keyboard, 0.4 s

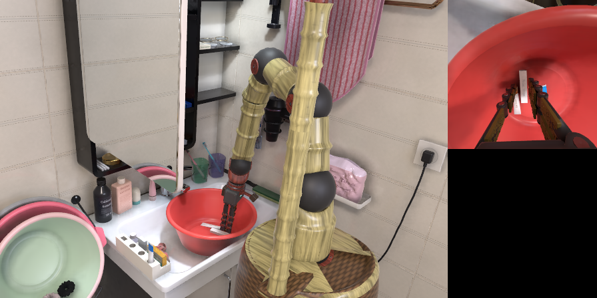R 76 911 1330, -9 99 5, -43 1 -90, 29. Camera 971, 3 40 92, 100 -6 0

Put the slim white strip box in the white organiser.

> d1 f5
